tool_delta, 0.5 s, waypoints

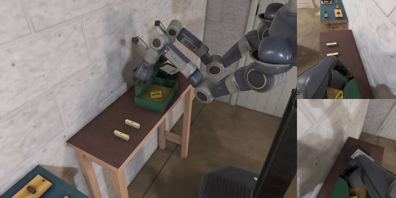R 10 586 1202, -65 75 -15, 36 47 81, 3, tips 15 38 123, 21 53 124, 4 60 126, -12 63 121, -28 55 109. L -85 587 1002, -30 75 59, 39 -47 79, 3, tips 14 -38 123, 21 -52 124, 4 -60 126, -12 -63 121, -28 -54 109. Base. Camera 767, -2 58 81, 100 4 0

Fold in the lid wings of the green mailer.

R506503497502500458499t500500500i500500500m500500500r500500500l500501500 L506498497499500543501t500501500i500499500m500500500r500499500l500499500 B500500500
